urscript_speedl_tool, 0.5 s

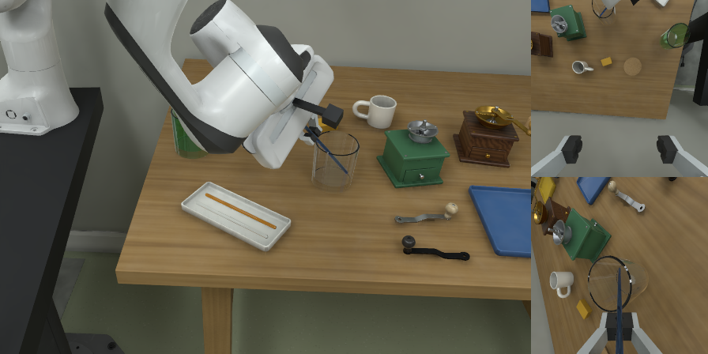R 103 466 718, 61 77 17, -49 54 -69, 5. L 68 176 990, 7 100 -6, -100 6 -3, 80. Camera 581, 3 62 78, 100 -5 0

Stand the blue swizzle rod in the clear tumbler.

speedl(in_tool([0.000, 0.000, 0.001, 0.00, 0.00, 0.00]), a=5) # right
rq_move(158) # right
speedl(in_tool([0.000, 0.000, 0.000, 0.00, 0.00, 0.00]), a=5) # left
rq_move(0) # left
